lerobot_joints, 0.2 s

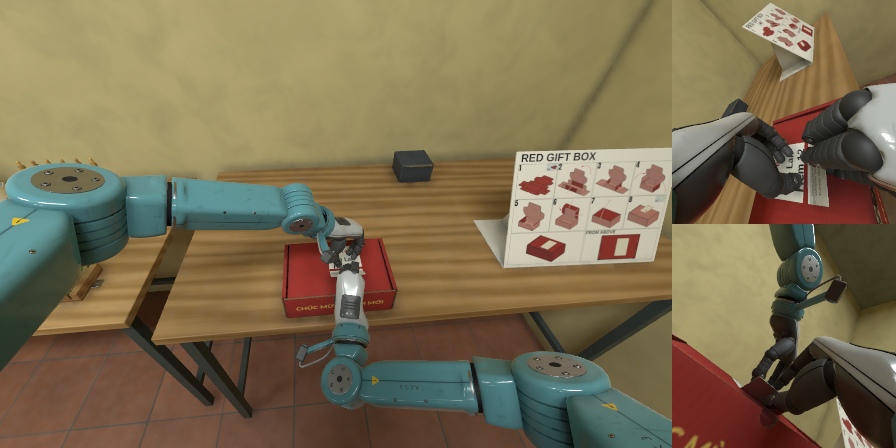R joints 53 6 -103 82 -53 -93 112, 525 26 109, 89 2 -45, 45 -4 89, 6, tips 16 27 126, 16 52 126, 6 44 64. L joints 91 22 -108 80 69 -34 28, 573 36 93, 0 0 -100, -73 68 -1, 26, tips 15 -25 124, 21 -65 125, 4 -66 124. Torso joints 310. Base. Head 7 43. Camera 149 10 591, 73 9 -68, 12 -99 0
{"right_j1.pos": 53.2, "right_j2.pos": 6.1, "right_j3.pos": -103.2, "right_j4.pos": 81.8, "right_j5.pos": -53.5, "right_j6.pos": -92.5, "right_j7.pos": 111.9, "right_grip.pos": 6, "right_thumb_x.pos": 16.3, "right_thumb_y.pos": 27.1, "right_thumb_z.pos": 126.5, "right_index_x.pos": 16.4, "right_index_y.pos": 52.2, "right_index_z.pos": 125.8, "right_middle_x.pos": 6.3, "right_middle_y.pos": 44.4, "right_middle_z.pos": 64.5, "left_j1.pos": 90.8, "left_j2.pos": 22.1, "left_j3.pos": -107.9, "left_j4.pos": 80.5, "left_j5.pos": 69.5, "left_j6.pos": -34.2, "left_j7.pos": 28.3, "left_grip.pos": 27, "left_thumb_x.pos": 14.6, "left_thumb_y.pos": -24.7, "left_thumb_z.pos": 124.1, "left_index_x.pos": 21.2, "left_index_y.pos": -64.9, "left_index_z.pos": 124.8, "left_middle_x.pos": 4.3, "left_middle_y.pos": -65.6, "left_middle_z.pos": 124.5, "t1.pos": 309.7, "forward.pos": 0.0, "left.pos": 0.0, "turn_left.pos": 0.0, "pan.pos": 6.7, "tilt.pos": 42.7}

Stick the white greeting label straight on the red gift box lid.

{"right_j1.pos": 53.4, "right_j2.pos": 6.8, "right_j3.pos": -103.1, "right_j4.pos": 84.0, "right_j5.pos": -53.7, "right_j6.pos": -93.3, "right_j7.pos": 110.7, "right_grip.pos": 14, "right_thumb_x.pos": 15.2, "right_thumb_y.pos": 24.4, "right_thumb_z.pos": 123.4, "right_index_x.pos": 14.5, "right_index_y.pos": 64.7, "right_index_z.pos": 125.7, "right_middle_x.pos": 6.3, "right_middle_y.pos": 43.4, "right_middle_z.pos": 70.6, "left_j1.pos": 89.5, "left_j2.pos": 21.7, "left_j3.pos": -108.6, "left_j4.pos": 79.5, "left_j5.pos": 68.6, "left_j6.pos": -33.4, "left_j7.pos": 28.4, "left_grip.pos": 31, "left_thumb_x.pos": 16.9, "left_thumb_y.pos": -24.9, "left_thumb_z.pos": 125.1, "left_index_x.pos": 21.2, "left_index_y.pos": -69.9, "left_index_z.pos": 126.8, "left_middle_x.pos": 3.8, "left_middle_y.pos": -69.2, "left_middle_z.pos": 126.1, "t1.pos": 309.1, "forward.pos": -0.1, "left.pos": -0.1, "turn_left.pos": 0.0, "pan.pos": 6.7, "tilt.pos": 42.6}
